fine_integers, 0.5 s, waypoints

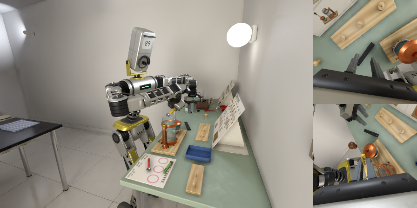R 341 6 1033, -38 63 -68, 85 -5 -52, 11. L 341 259 942, 0 1 -100, -55 -83 0, 35. Base. Camera 818 -798 1314, -59 76 -26, 80 60 -5
34140,586,103346,-18287,-14247,-1252,1135,34106,25893,94214,-30030,9044,49,3487,0,0,0

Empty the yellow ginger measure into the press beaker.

33458,1996,100627,-24674,-19075,23,879,34136,25931,94203,-30040,9046,41,3487,0,8,1
